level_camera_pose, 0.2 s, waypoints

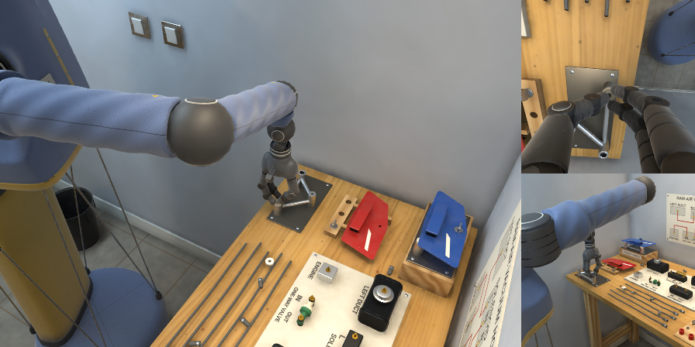R 61 995 1011, 1 100 1, -88 1 48, 0, tips 0 -10 175, 15 13 178, -15 10 179. Base. Camera 1067, 0 66 75, 100 0 0
R515749503501600501412501548000t500500500i500500500m500500500 B500500500

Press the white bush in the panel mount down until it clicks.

R515752503500600501412499548000t500530482i500473486m500473485
